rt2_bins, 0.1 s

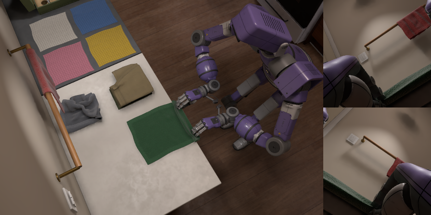R 520 -74 819, 83 4 -55, 55 0 83, 3, tips 15 34 125, 18 52 126, 4 53 127, -12 47 121. L 519 81 818, 83 -3 -55, -55 0 -83, 0, tips 15 -35 125, 22 -50 126, 4 -51 126, -13 -47 121. Base. Camera 960 571 2415, -20 -39 -90, -89 46 0

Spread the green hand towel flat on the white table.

0 129 128 129 127 137 128 255 128 128 127 128 128 128 128 128 128 128 128 128 128 128 129 128 136 128 255 128 128 128 128 128 128 128 128 128 128 128 128 128 128 128
